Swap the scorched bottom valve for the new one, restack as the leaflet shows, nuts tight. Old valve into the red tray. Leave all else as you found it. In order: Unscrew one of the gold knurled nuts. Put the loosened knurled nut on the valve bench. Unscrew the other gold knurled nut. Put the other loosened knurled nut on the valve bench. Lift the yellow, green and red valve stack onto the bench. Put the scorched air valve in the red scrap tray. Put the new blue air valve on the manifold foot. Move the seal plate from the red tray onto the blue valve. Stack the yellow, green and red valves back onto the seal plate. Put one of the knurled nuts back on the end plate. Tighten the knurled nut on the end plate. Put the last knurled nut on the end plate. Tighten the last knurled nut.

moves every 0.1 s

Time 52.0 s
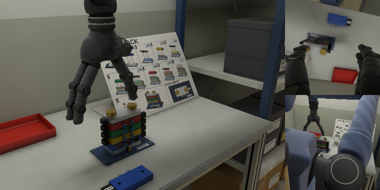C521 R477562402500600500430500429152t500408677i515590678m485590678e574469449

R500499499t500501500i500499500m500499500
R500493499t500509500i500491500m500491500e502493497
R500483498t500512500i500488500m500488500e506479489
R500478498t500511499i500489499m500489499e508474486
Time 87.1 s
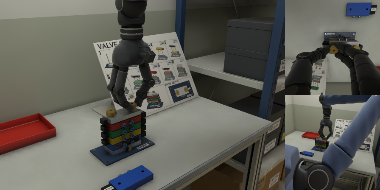C521 R493571425500600500424500435015t500482676i515519678m485518677e601466444

R499497499501452500500e501492493
R499498499500452500500
R499498499500452500500e502493493
R499498499500452500500
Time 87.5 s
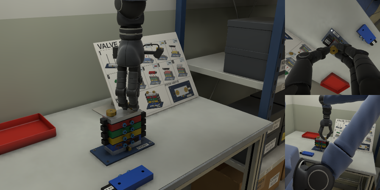C521 R492571425500600500485500401014t500482676i515519678m485518677e601462440

R499497498501452500500e501493493
R499498498501452500500e501492492
R499498498500450500500
R500497498500450500500e501492492
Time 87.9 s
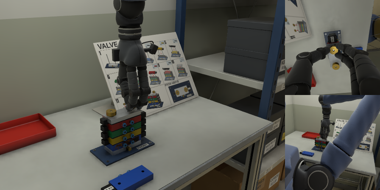C521 R492571425501600500555500416015t500482676i515519677m485518677e600459437

R500498498500450501500
R500498498501450501500e501491490
R500498498501450500500
R500497498501449500500e500491488
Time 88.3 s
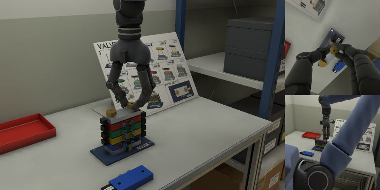C521 R491571424500600500597500476014t500482676i515519677m485518677e600455432

R501498498500449500500
R501498498500450500500e501491489
R501497499500450500500
R501497498500450500500e501491488
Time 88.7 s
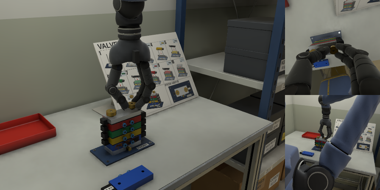C521 R492571424501600500588500548014t500481676i515518677m485518677e600451427

R501498499500449501500
R501497499501449501500e501491487
R501497499501450500500
R501498499500450500500e499491486
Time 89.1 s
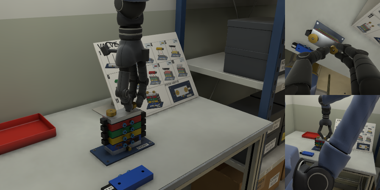C521 R492571423500600500531500595014t500481676i515518677m485517677e600447421

R501498500500450500500
R501497500501455500500e501497495
R501498500500463500500e502507511
R500498500500475500500e503510517
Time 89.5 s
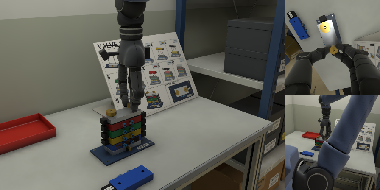C521 R493571423501600500466500594014t500481676i515518677m485517677e601445419

hold
Rm500491497
hold
R500498499500500500500
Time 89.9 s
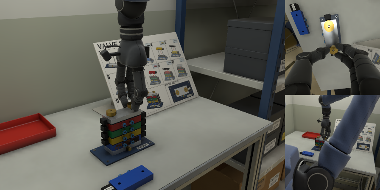C521 R493571424500600500457500590014t500481676i515518677m485517677e601447421

hold
hold
Rt500508497i500494498m500495498e500505507
R500498499500502500500t500501500i500499500m500499500e501508512
